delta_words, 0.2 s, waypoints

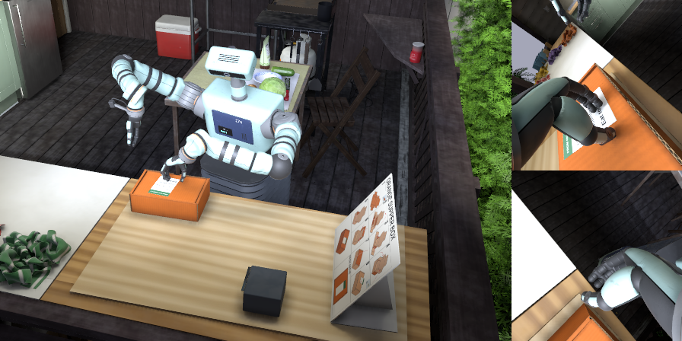R -429 1092 1764, -13 81 -57, 5 58 81, 17, tips 13 25 104, 18 54 105, 3 55 105. L -251 1165 1644, -1 100 0, 98 1 -19, 37, tips 13 -14 104, 18 -64 105, 3 -64 105. Base. Camera 1263, 2 56 83, 100 -4 0

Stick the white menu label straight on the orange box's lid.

R left 1 down 1 near 2 tipaway 0i500500500m500500500 L left 13 up 11 away 1 tipright 1 open 1t500500500i500500501m500499501 B500500500
